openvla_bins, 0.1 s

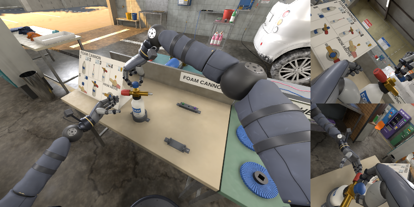R -96 -95 542, 0 71 70, -100 0 -1, 24, tips 15 25 124, 24 63 125, 6 64 125, -10 43 56, -22 42 51. L -198 3 591, 95 -22 24, 32 66 -68, 88, tips 15 5 124, 21 -98 126, 4 -99 125, -12 -99 122, -27 -99 105. Base. Head 5 45. Camera 1363, 0 -71 -70

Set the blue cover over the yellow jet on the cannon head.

128 128 128 128 128 128 23 128 128 128 128 128 128 128 128 128 128 128 128 128 128 128 128 128 128 128 128 128 236 128 128 128 128 128 128 128 128 128 128 128 128 128 128 128 128 128 128 128 128
